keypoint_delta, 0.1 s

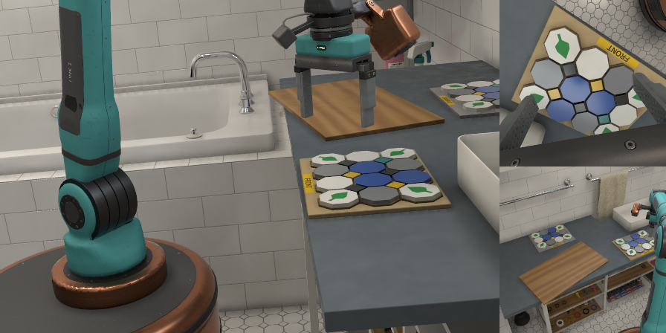R 108 280 1053, 0 100 0, -69 0 72, 110. Camera 415, -3 32 95, 100 9 0

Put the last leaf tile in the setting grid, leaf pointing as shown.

R503474519500501500500500500
